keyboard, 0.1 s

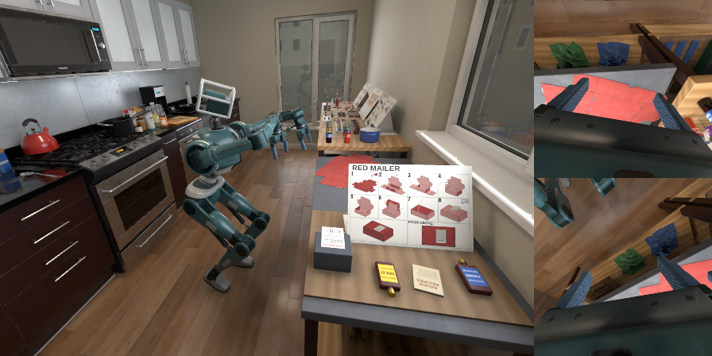R 57 497 1420, 15 98 -9, 58 -2 81, 110. L 232 495 1566, 30 95 2, 42 -16 89, 110. Base. Camera 648, -2 42 91, 100 6 0

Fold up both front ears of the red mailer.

B 25 3 0.1
